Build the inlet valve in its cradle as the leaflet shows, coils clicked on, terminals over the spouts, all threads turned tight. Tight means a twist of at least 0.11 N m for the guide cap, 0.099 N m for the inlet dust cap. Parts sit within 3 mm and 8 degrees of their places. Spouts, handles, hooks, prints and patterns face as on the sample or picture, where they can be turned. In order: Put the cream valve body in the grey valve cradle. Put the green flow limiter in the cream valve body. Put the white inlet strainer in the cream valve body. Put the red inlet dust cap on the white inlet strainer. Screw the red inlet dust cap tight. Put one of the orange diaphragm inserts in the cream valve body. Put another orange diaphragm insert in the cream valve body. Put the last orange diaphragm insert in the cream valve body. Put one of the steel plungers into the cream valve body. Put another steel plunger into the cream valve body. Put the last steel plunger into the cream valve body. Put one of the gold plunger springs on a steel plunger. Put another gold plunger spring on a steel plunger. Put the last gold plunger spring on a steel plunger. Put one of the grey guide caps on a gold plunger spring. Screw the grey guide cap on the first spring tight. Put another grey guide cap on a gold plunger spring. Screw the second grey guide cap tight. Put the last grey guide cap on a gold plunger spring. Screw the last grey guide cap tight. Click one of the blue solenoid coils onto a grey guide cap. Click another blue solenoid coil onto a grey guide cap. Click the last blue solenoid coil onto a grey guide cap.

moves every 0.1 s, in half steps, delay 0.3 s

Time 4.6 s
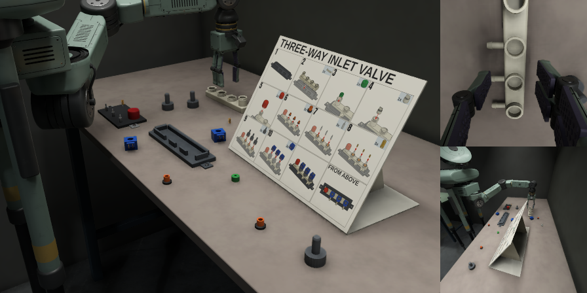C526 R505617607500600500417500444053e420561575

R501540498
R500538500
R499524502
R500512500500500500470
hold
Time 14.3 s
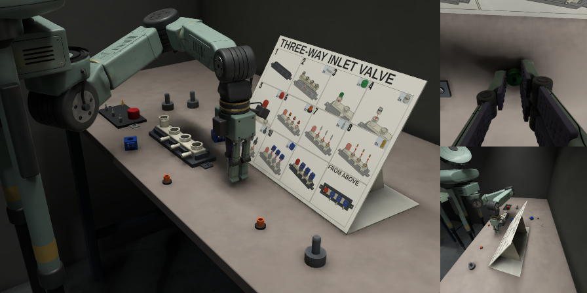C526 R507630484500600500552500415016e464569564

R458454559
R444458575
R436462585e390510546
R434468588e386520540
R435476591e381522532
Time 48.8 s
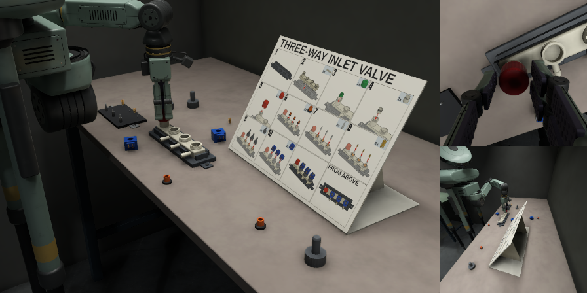C526 R462617546500600500535500406040e372558562

R500500500500382500500e500500500
R498500499500390500486e501508503
R500500500500428500500e502514507
R500500500500472500500
hold
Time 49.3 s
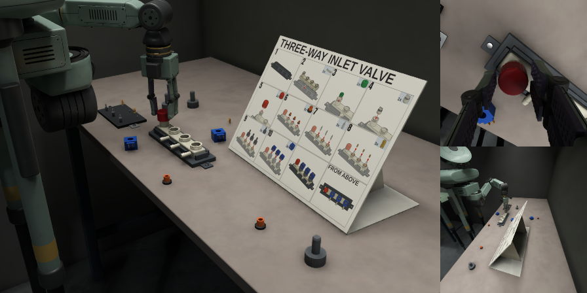C526 R461617547500600500599500488040e372559563

hold
hold
R500500500500508500500
R500500500500548500500
R500502500500592500500
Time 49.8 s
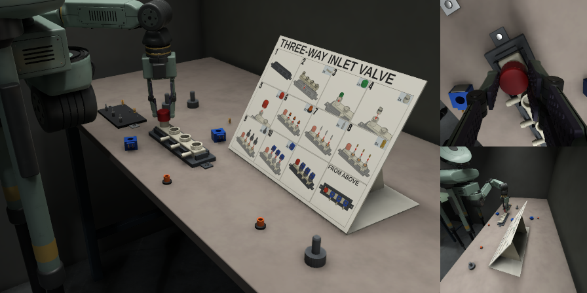C526 R461617546500600500600500510032e372560563

R500502500500612500500e517564528
R500502500500618500500e514544518
R502502501500618500500e511524511
R500502500500616500500e502502501
R500502500500616500500e501506503
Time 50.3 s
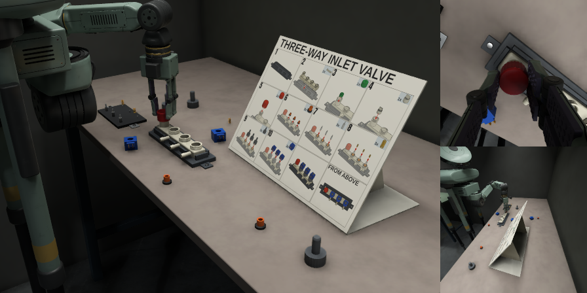C526 R461617546500600500585500447032e375570568

R500502500500616500500e502500501
R500502500500616500500e500488496
R500502500500616500500e500500500
R500502500500618500500e500500500
R502502501500618500500e501504503
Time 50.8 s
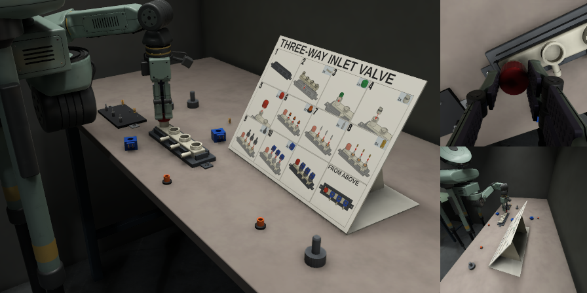C526 R461617547500600500493500400032e375571568

R500502500500616500500e500500500
R500502500500616500500e500500500
R500502500500618500500e501508503
R500502500500616500500e500500500
R502502501500618500500e498496499
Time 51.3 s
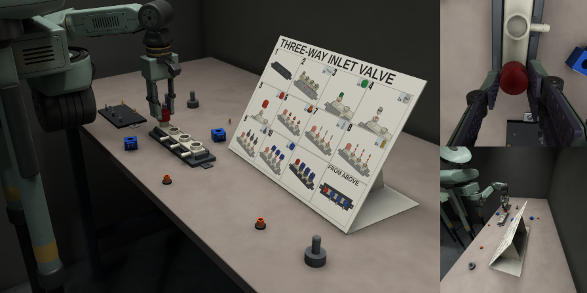C526 R461617546500600500409500459032e375571568

R500502500500618500500e498498499
R500502500500618500500e496498499
R500502500500612500500e501508503
R500502500500594500500
R500502500500574500500
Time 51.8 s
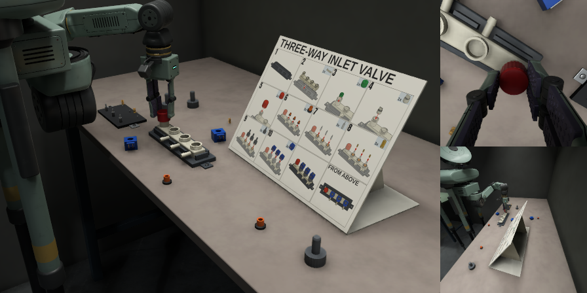C526 R461617546500600500421500561032e375571568

R500502500500542500500
R502500501500516500500
hold
hold
R500500500500502500510
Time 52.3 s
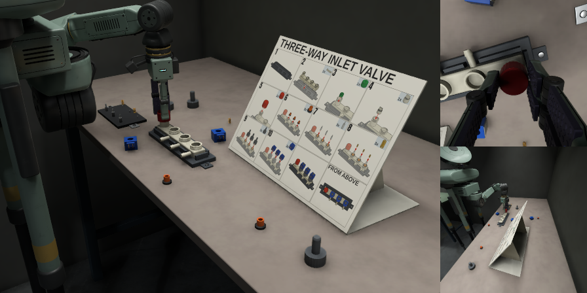C526 R461617546500600501473499596032e377576570

R500500500500502500507
hold
hold
R500498500
R500478500e500480496
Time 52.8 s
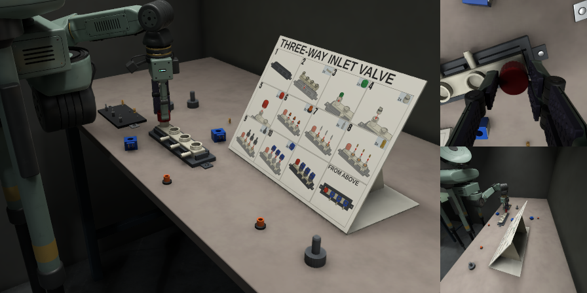C526 R461617547500600500475500597039e377576570

R506458502500498500487e499456491
R531460518498492499500e522452500
R561474536498484499500
R584490549500480500500
R596498556502476501500
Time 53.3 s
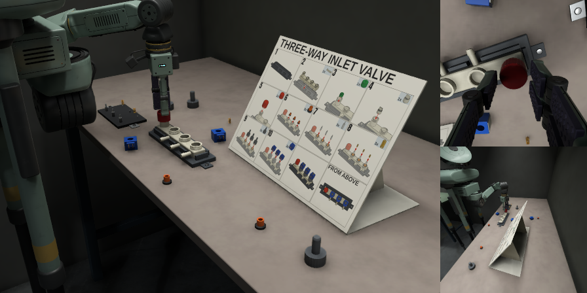C526 R463612547500600500474500596033e379569570

R598504559503476499500
R598506559501476498500
R598510559501474498500e586490511
R599512559503474499500e587492508
R599514559503476499500e590498505
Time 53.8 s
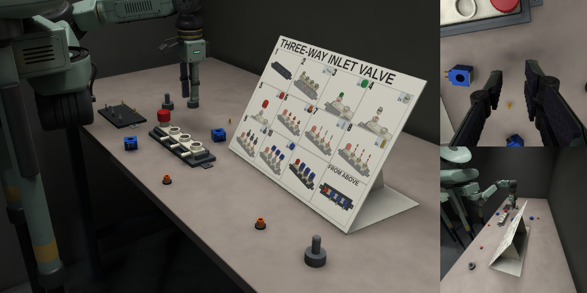C526 R488610563499600499453500589026e401564575

R599516559501476498500
R598518559501476498500
R599522559503474499500
R598526559503474499500
R596530558503476497500
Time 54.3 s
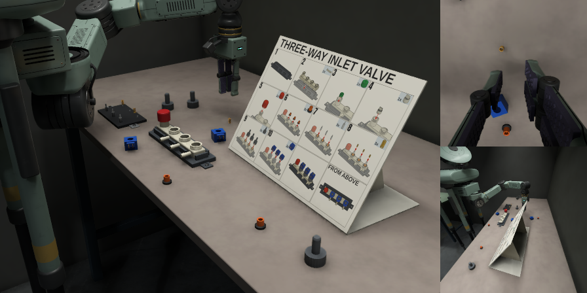C526 R512613577499600499436500577026e425565576

R587534552503480497500
R578538547503480499500
R554538533503486499500
R528532517503494499500
R510520508
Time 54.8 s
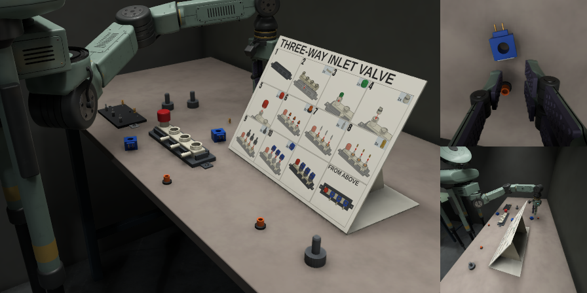C526 R536620592499600499421500562026e452571571

R503506503501498498500
hold
hold
R501514498
R501526498
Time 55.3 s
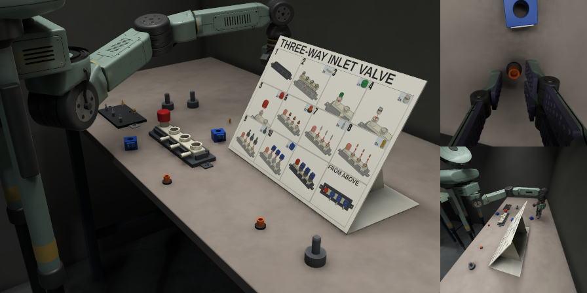C526 R542626595500600500418500557026e456573570

R500524500
R499512502
hold
hold
R498500499500500500481
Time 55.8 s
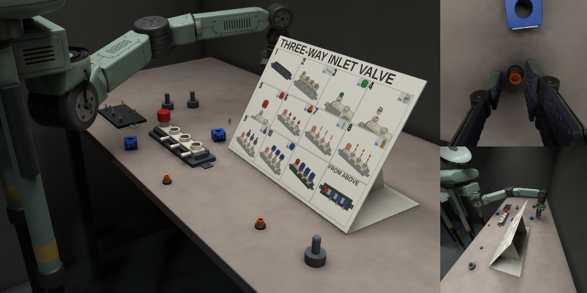C526 R542630595500600500418500558026e455575570

hold
R500500500
hold
hold
hold
hold
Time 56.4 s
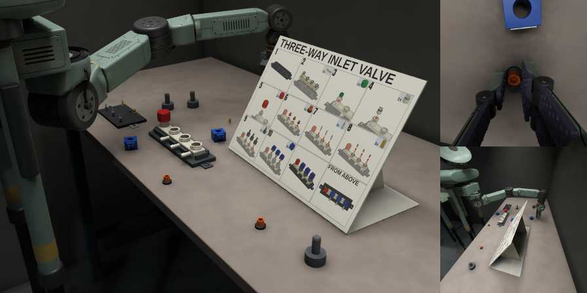C526 R542630595500600500418500558012e455575570

hold
R500494500500500500504
R500482500
R494468493
R480458484
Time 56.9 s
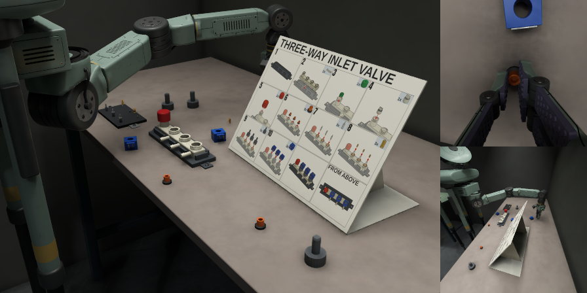C526 R542630595500600500418500558011e455575570

R463454469
R441456452
R427464440
R418470434
R419476433
